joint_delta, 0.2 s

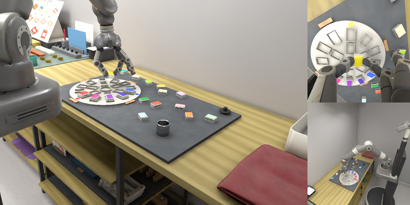R joints -36 42 -16 92 -6 55 36, 611 231 91, 3 -7 -100, 84 -53 6, 21, tips 0 -24 176, 30 95 176, 0 20 177, -30 95 176. Torso joints 780. Base. Camera -212 -668 492, 72 56 -41, 63 -77 4

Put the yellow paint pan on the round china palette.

R476537503442499525529485t500508497i500500500m500486495r500500500 B500500500
